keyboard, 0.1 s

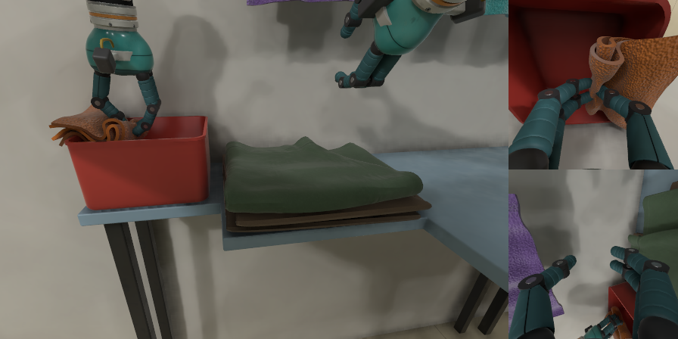R 143 -24 397, -12 33 94, 5 94 -33, 50, tips 0 -34 145, 12 33 146, -12 33 147. L -212 89 412, -11 98 17, -98 -9 -15, 3, tips 0 12 144, 12 -9 145, -12 -7 146. Base. Head -8 23. Camera 981, 0 39 92, 100 0 0

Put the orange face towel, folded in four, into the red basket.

L> d4 f2 w1 x3
